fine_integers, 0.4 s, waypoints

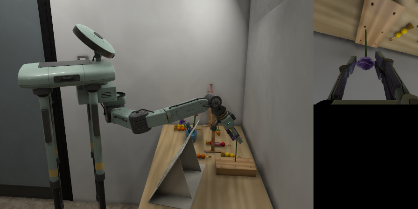R 773 -417 200, 55 -8 -83, 14 99 -1, 47. Base. Camera -28 -1615 802, 29 91 -29, 95 -31 -2
77284,-41676,20041,1694,25445,-643,4677,0,0,0

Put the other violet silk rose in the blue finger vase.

73106,-27711,27324,-3312,26059,-393,3694,-8,-1,0
